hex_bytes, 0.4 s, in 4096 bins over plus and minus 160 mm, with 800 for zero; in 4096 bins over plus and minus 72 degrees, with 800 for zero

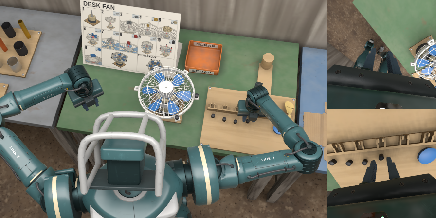R 289 1534 682, 0 100 1, 100 0 -6, 27. L -314 1346 663, -1 100 1, 88 0 47, 29. Base. Camera 1574, -3 90 43, 100 4 0

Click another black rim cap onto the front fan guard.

7FF8048F8800800800C0C800800800800800800BC2800800800
